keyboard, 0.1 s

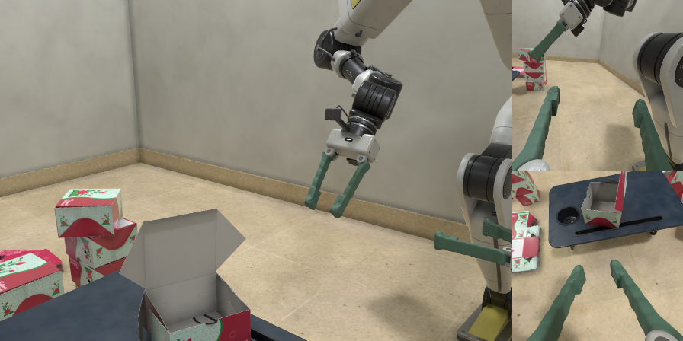R 134 332 897, -46 76 -46, -74 -3 67, 44. L 391 368 829, -50 7 86, 87 3 50, 124. Camera 746, 0 28 96, 100 1 0

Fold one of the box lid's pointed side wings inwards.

R> a3 r1 s2 i1 e1
